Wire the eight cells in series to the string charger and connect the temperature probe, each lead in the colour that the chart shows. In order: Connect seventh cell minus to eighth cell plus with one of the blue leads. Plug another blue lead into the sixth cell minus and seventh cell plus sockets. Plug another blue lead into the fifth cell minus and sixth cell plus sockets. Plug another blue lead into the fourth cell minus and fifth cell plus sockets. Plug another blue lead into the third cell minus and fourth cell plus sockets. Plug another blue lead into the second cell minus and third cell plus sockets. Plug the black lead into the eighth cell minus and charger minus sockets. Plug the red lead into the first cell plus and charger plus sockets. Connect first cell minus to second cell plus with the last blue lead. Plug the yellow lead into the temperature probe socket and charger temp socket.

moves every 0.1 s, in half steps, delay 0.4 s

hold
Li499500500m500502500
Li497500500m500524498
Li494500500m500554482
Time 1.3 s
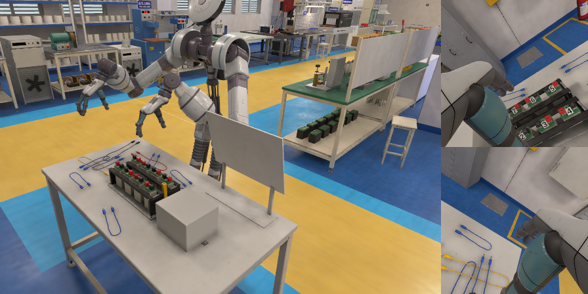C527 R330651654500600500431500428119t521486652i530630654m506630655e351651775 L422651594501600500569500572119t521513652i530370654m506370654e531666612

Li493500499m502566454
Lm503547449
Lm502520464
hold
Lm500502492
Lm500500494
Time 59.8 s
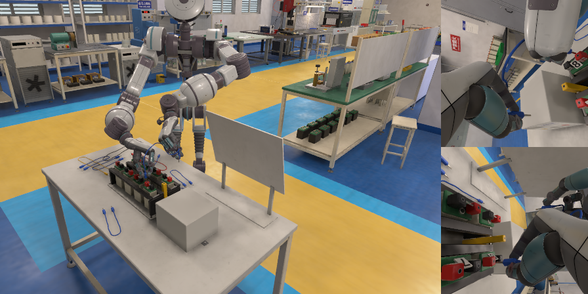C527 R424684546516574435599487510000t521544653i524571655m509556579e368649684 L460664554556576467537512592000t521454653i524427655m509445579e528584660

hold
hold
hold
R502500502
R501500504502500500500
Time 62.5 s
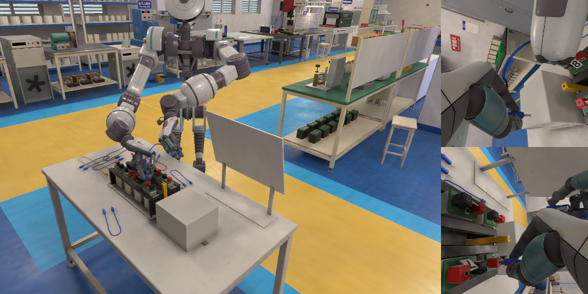C527 R425687546515574435599488510000t521545653i524571655m509556579e369649684 L460664553556576467537512592000t521454653i524427655m509445579e527584660

R494520497
hold
Rt505529488
hold
hold
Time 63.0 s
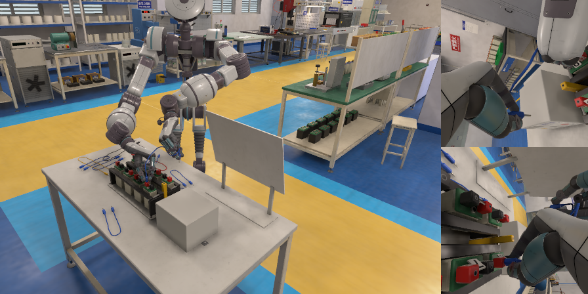C527 R424690546516574435599488510000t520546653i524571655m509556578e370650684 L460664554556576467537512592000t521454653i524427655m509445579e527585660

hold
hold
R494516497
hold
hold
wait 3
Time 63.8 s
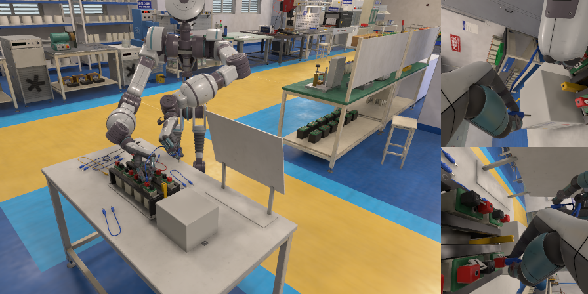C527 R424691546516574435599487510000t518546652i524571656m509556578e370650685 L460664554556576467537512592000t521454653i524427655m509445579e527585660

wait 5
R498506498
R500498498t505522492i504475490
R502496498t501508498i501491498
Rt499500500i500501500
R500498500t499500500
Rt499500499i500501499
Rt500500499 L502506500500500500500
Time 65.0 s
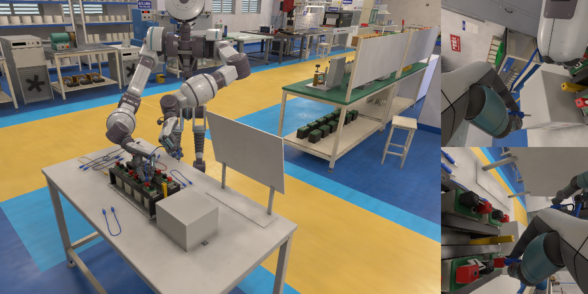C527 R424690546515575435599488510000t519546653i524571656m509556578e369650685 L460664554556576467537512592000t521454653i524427655m509445579e527585660

Rt500498499i500502499
Rt501494500i499507500m500498503 L500506500
Rt502492500m500500505
Rt502495501i499503500m500499510
R500504502t502499501
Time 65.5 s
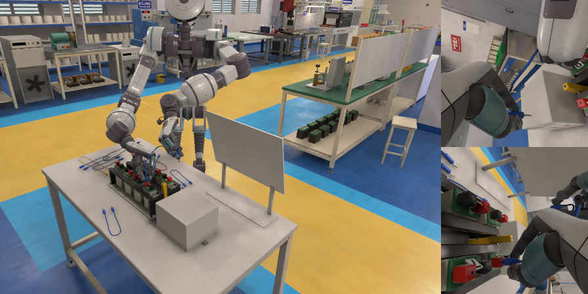C527 R424689546515575435599488510001t518543653i524574655m509556578e369650684 L460663553556576467537513592000t521454653i524427655m509445579e528584660

R499502506i500498500m500501505
R496498512m500500503
R494492523m500500503
R492486535m500499504
R488472547m500500502
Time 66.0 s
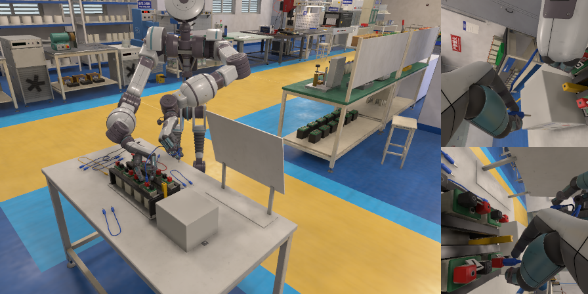C527 R424690546515575435599488510009t521537653i523580655m509554588e369650684 L460664553556576467537513592000t521454653i524427655m509445579e528584660

R481452552
R471438554
R457434552
R440436547
R428438543
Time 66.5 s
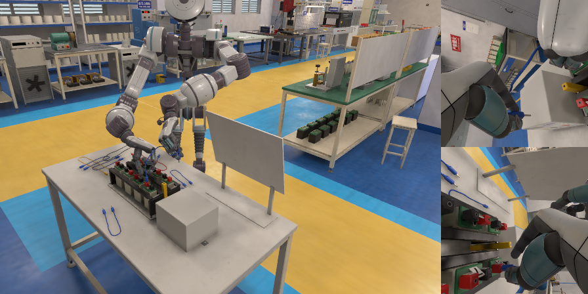C527 R422684554515575435599489509008t521537654i523578655m509554593e363655690 L460664553556576467537512592000t521454653i524427655m509445579e528585660

R420440540
R419440537
R419440537
R419440537 L498502502
R419438537 L485504504
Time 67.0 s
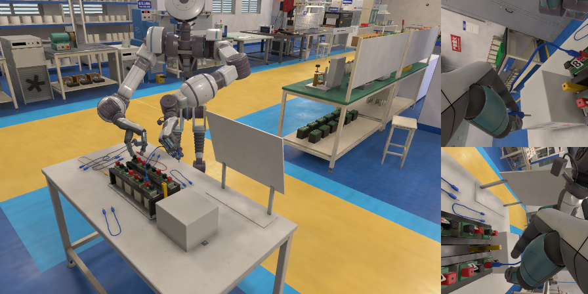C527 R408667567515574435599489509008t521537654i523578655m509554592e347657699 L460664553556576467537512592000t521454653i524427655m509445579e528584660

R419438537 L467506505
R419438537 L438508506e449508490
R417438537 L411512510e427512486
R417436537 L390516514e411516487
R417440537 L386520516498500498500e402522490
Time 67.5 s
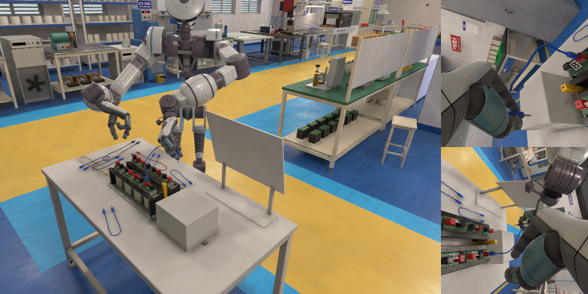C527 R387651577515574435599488510008t521537654i523578655m509554592e331653706 L458664554556576467537512592000t521454653i524427655m509445579e527585660

R421440536 L384516513e400522494
R430446533 L386514514e397522499
R447460524 L390518514e398524503
R467472515 L397518511e401526510
R485490508 L426530504e425542512
